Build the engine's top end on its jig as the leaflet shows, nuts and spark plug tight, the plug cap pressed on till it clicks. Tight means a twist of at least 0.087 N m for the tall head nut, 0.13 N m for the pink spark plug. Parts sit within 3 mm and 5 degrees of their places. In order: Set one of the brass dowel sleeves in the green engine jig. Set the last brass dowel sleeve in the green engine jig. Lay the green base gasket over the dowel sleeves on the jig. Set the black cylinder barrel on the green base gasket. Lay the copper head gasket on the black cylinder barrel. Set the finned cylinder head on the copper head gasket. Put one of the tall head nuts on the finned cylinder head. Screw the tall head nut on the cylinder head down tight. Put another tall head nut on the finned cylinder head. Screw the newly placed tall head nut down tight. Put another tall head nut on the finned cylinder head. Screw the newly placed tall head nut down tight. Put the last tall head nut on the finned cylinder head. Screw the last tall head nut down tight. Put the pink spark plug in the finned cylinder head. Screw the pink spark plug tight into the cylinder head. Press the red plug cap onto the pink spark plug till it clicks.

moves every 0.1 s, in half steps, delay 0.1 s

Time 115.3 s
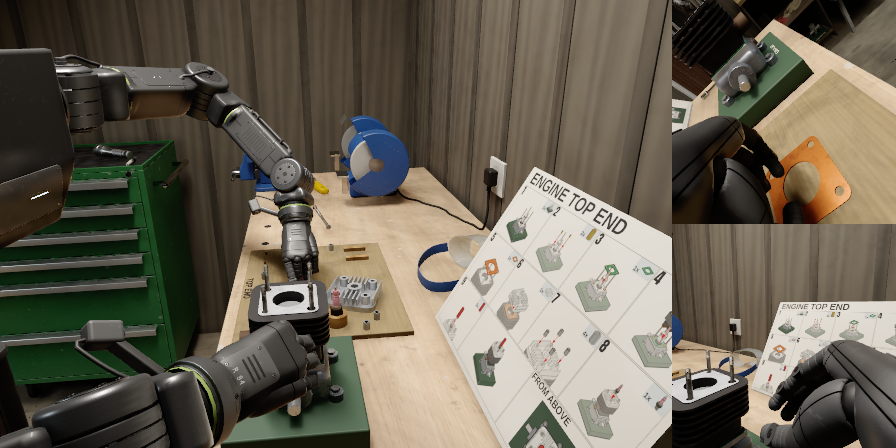C521 R480572348495563578586464535011t513527605i518551605m503551605r490552602l477553592e395555273 L474604446500600500487500599014t514479590i514442592m505463562r491466556l482467550e424522511

L496468477
L496482487500500502500
hold
hold
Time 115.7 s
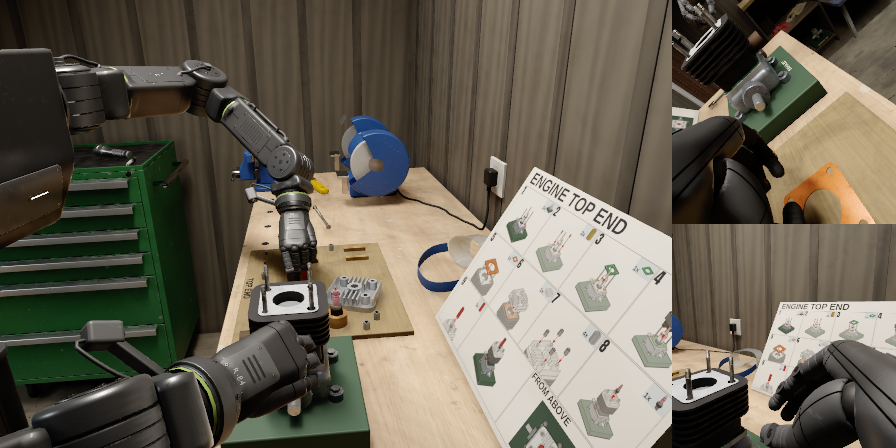C521 R480572348495563578586464535011t513527605i518551605m503551605r490552602l477553592e395555273 L474598443499600499487500599014t514479590i514442592m505463562r491466556l482467550e425522510

hold
hold
Lt500502503i500496504m500500504
Lt500510511i501487511m499496519
Lt501522513i502476512m499477536
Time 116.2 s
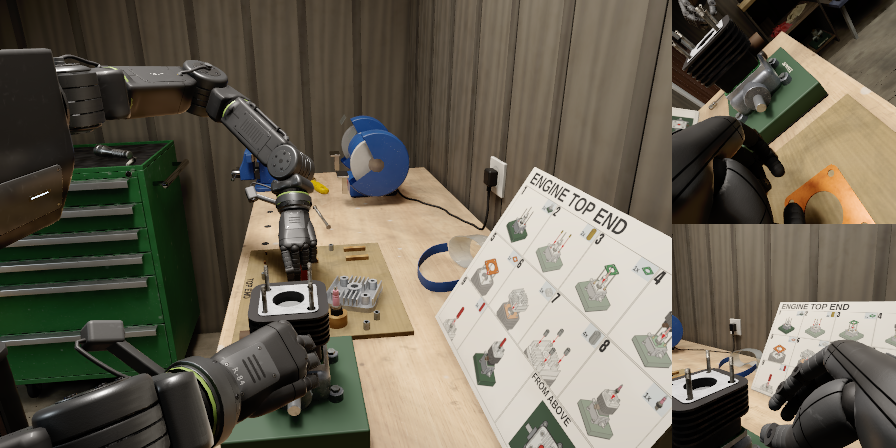C521 R480572348495563578586464535011t513527605i518551605m503551605r490552602l477553592e395555273 L474598443498600499487500599020t514483595i514437598m504464569r491466556l482467550e425522510

Lt500525509i503477507m500456536
Lt499520502i503485501m501454521
Lt498510499i504493499m501471505
Lt498505499m501486500
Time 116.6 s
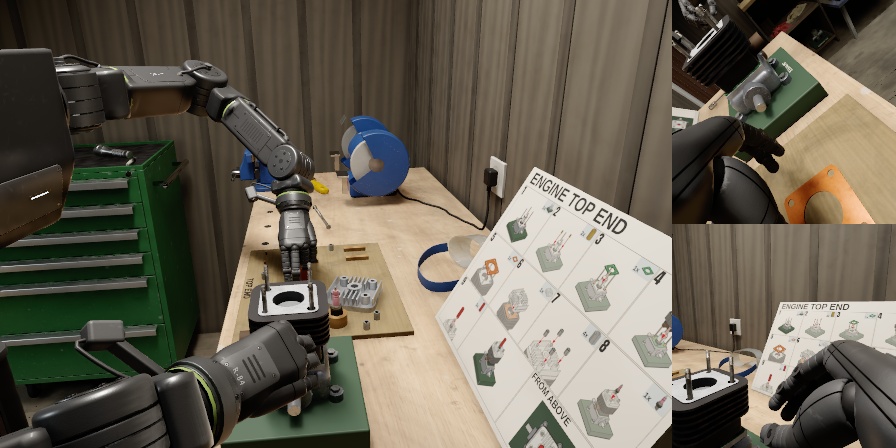C521 R480572348495563578586464535011t513527605i518551605m503551605r490552602l477553592e395555273 L474598443498600499487500599081t514509604i518412605m505416605r491466556l482467550e425522510

hold
Lt500501500
L498512500500502500500t500498500i500501500m500501500
L498534500500504500500
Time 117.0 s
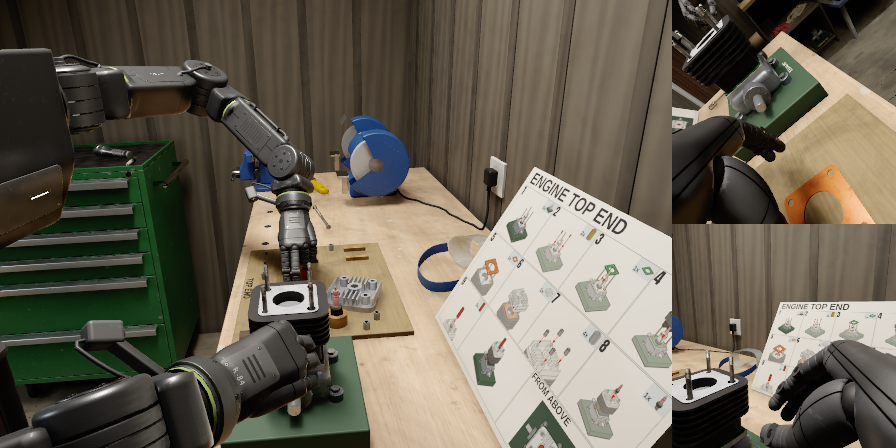C521 R480572348495563578586464535011t513527605i518551605m503551605r490552602l477553592e395555273 L474599443498600499487500599081t513510603i520411604m505411605r491466556l482467550e425522510

L498550500500506500500t500499500
L498556500
L498546500
L498534500
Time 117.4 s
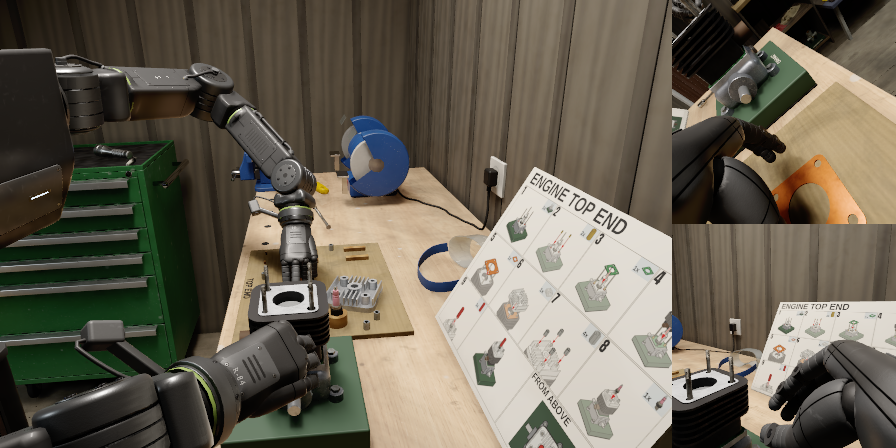C521 R480572348495563578586464535011t513527605i518551605m503551605r490552602l477553592e395555273 L474607442498600499490501599081t513509603i520412604m505412605r491466556l482467550e428524508

L498520500
L496510499
hold
L498500500
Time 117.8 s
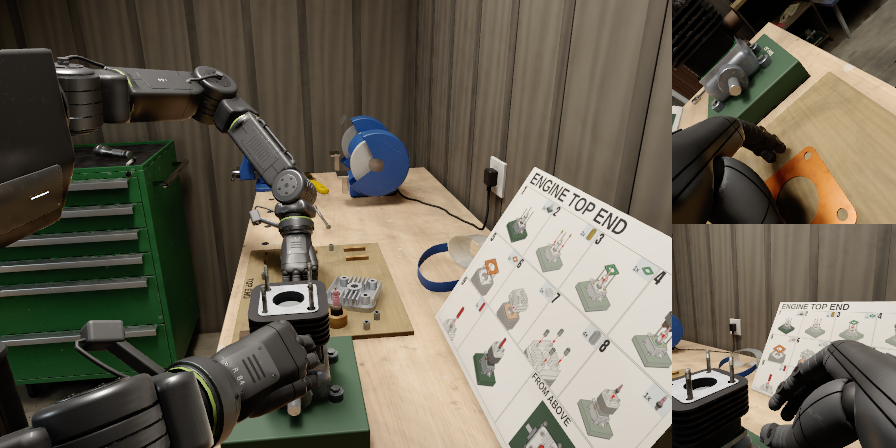C521 R480572348495563578586464535011t513527605i518551605m503551605r490552602l477553592e395555273 L474610442498600499490501599081t513509603i520412604m505412605r491466556l482467550e429525508

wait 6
L498500500
L498502500
L498504500
hold
L498502500
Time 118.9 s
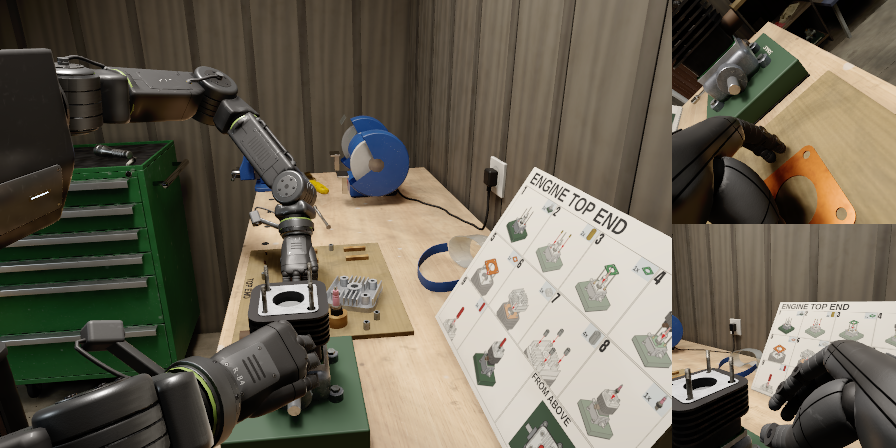C521 R480572348495563578586464535011t513527605i518551605m503551605r490552602l477553592e395555273 L474611442498600499490500599081t513509603i520412604m505412605r491466556l482467550e430525507

L498502500
hold
L498502500
L498502500500500500500
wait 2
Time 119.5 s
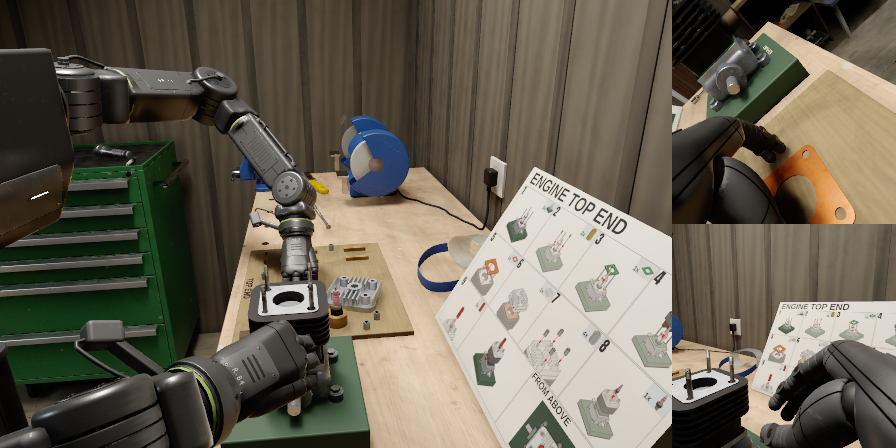C521 R480572348495563578586464535011t513527605i518551605m503551605r490552602l477553592e395555273 L474611442498600499490501599081t513509603i520412604m505412605r491466556l482467550e430526507

Lm500499501
hold
Lt500491501i500508501m500505500
Li500509501
Lt500492501m500505500
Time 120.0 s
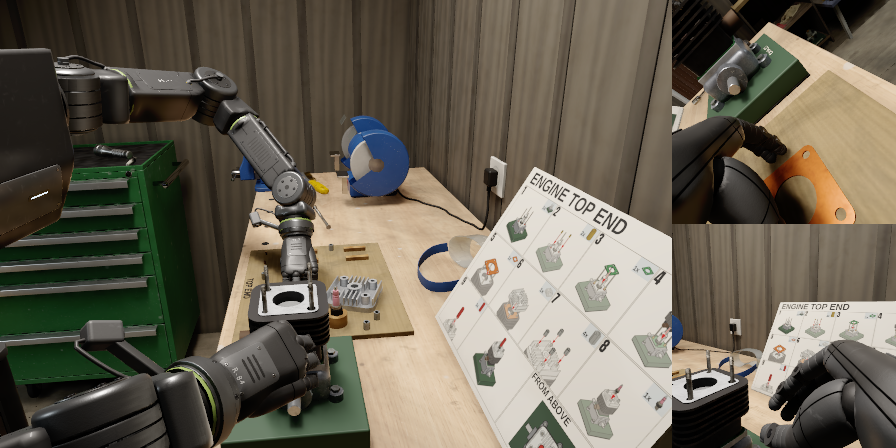C521 R480572348495563578586464535011t513527605i518551605m503551605r490552602l477553592e395555273 L474611442498600498490501599074t513503604i520419605m506414605r491466556l482467550e430526507

Lt500499500i500506500m500506500
L498504502i500505500m500506500
Li500506500m500506500
L498506502i500506500m500506501
Li500506500m500506501
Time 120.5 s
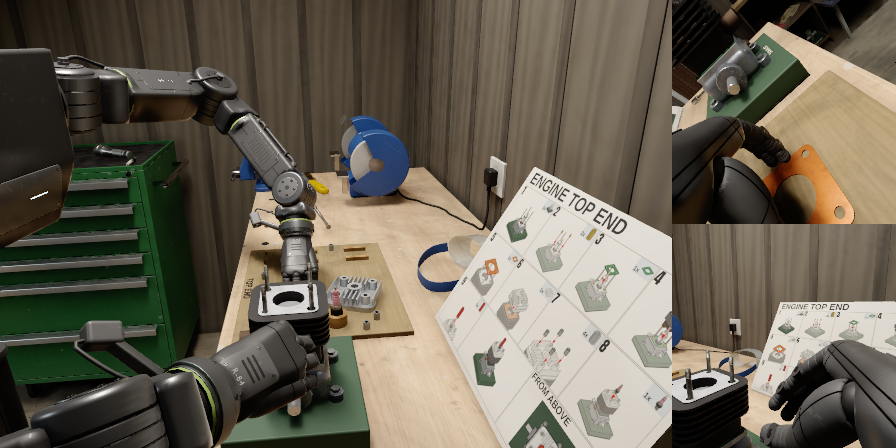C521 R480572347495563578586464535011t513527605i518551605m503551605r490552602l477553592e395555273 L474611442499600498490501599067t513503604i520427605m506419605r491466556l482467550e430526507

Li500506501m500506501
Li500506500
Li500501500
Lm500505501
Li500499500
L497506504m500505500
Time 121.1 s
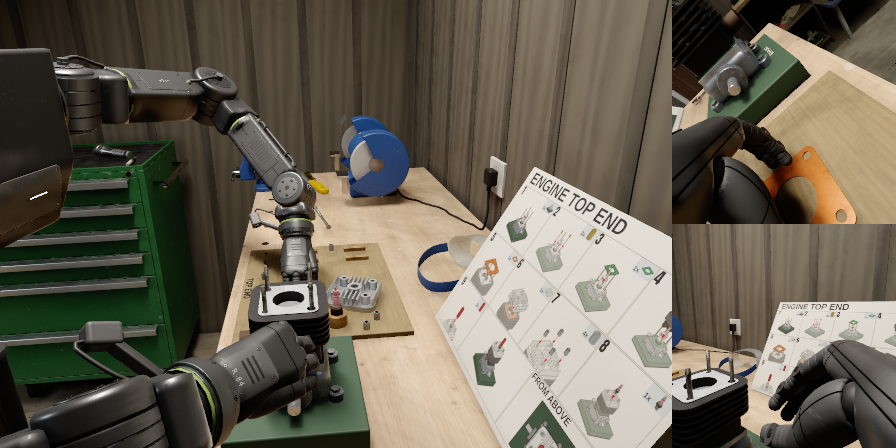C521 R480572348495563578586464535011t513527605i518551605m503551605r490552602l477553592e395555273 L474611442499600498490502599067t513503604i520428605m506420605r491466556l482467550e430526507

hold
hold
Lm500506500
hold
hold
Lm500506501
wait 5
Lt500495501i500502500m500502500
Lt500489501i500505500m499504500r500500499l500500499
Lr500500498
Lt500489501m500505500r500500497l500500498
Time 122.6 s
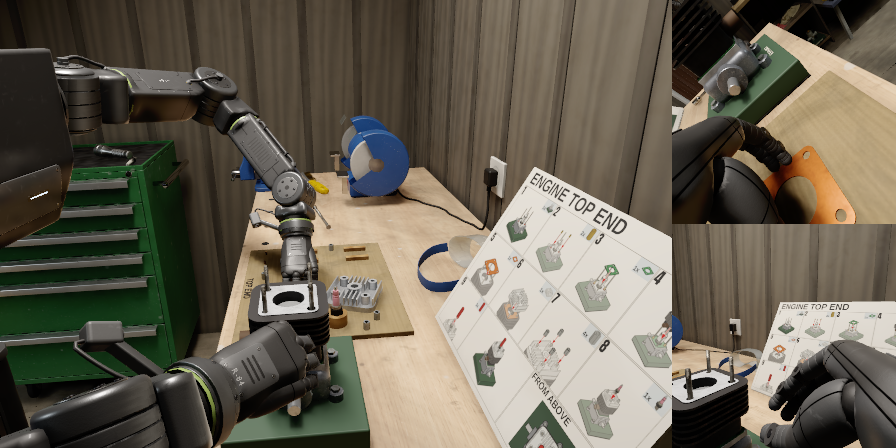C521 R480572348495563578586464535011t513527605i518551605m503551605r490552602l477553592e395555273 L474611442499600498490501599063t512501604i520428605m505424605r491466555l482467549e430526507

Lt501488501i500506500m500505500l500500498
Lt501488501i499507500m500505500r500500498l500500498
Lt501488500m500505500r500500498
hold
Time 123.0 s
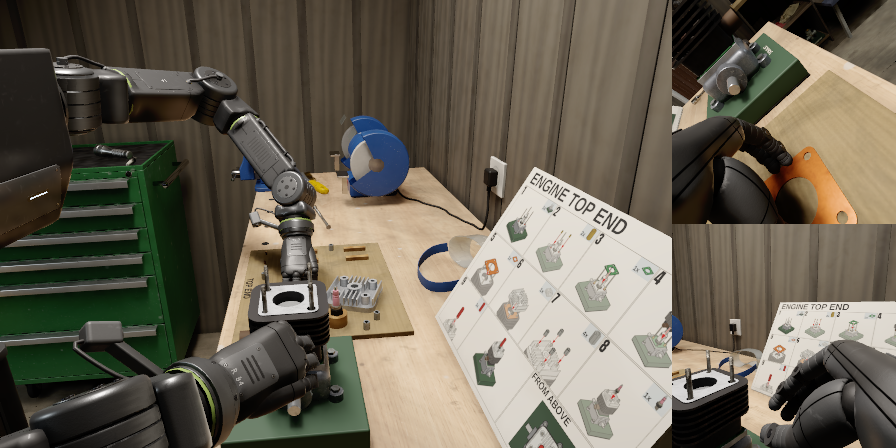C521 R480572347495563578586464535011t513527605i518551605m503551605r490552602l477553592e395555273 L474611442499600499490501599057t512497605i520429605m505426605r491466552l482467546e430526507

Lt501486500i499508500m500506500r500499498l500499499
hold
Lt501483500i499509500m500508500r500499498l500499499
hold
Lt501481499i499510499m500509499l501500499
Lt501479499i499511499r500499499l501500499
hold
L500500502500500500500t501477499i499512499m500511499r500499498l500500499
L498496502
L498490502
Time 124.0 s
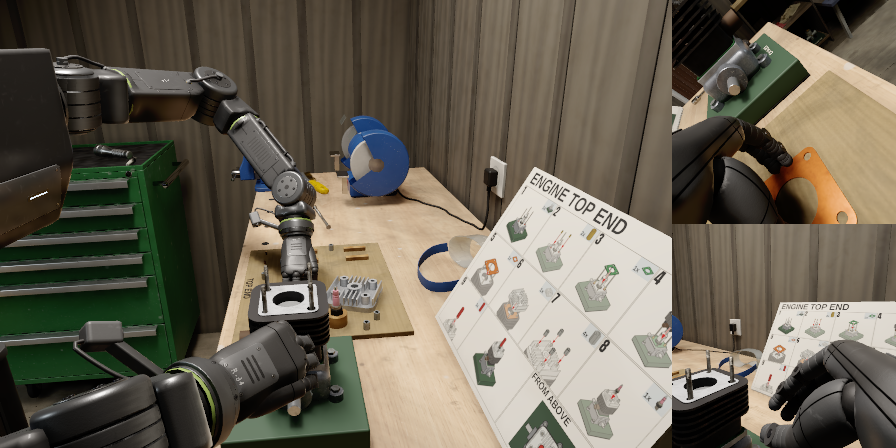C521 R480572348495563578586464535011t513527605i518551605m503551605r490552602l477553592e395555273 L474611442498600499490501599057t512497605i520429606m506426605r492464548l482465544e430526507

L496476501
L496458499
L496440499
L498430500
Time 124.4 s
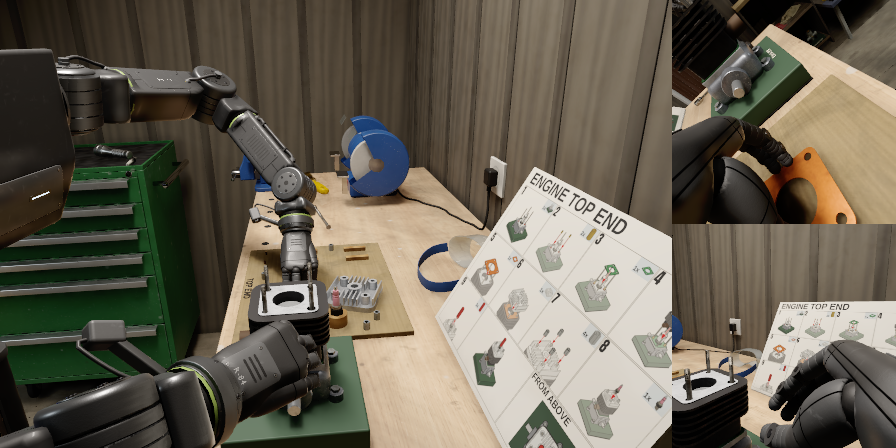C521 R480572348495563578586464535011t513527605i518551605m503551605r490552602l477553592e395555273 L474606442499600499490501599057t511497605i520429606m506426605r492464547l482465544e427524509

L498424500
L498424500
L498424500
L498422500
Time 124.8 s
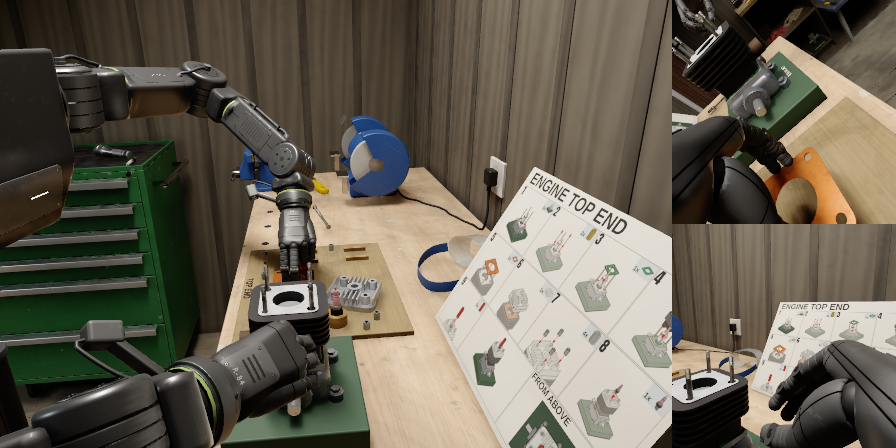C521 R480572348495563578586464535011t513527605i518551605m503551605r490552602l477553592e395555273 L474594442499600499490501599057t511497605i520429606m506426605r492464547l482465544e423521511

L498422500
L498420498
L500420488
L501418476
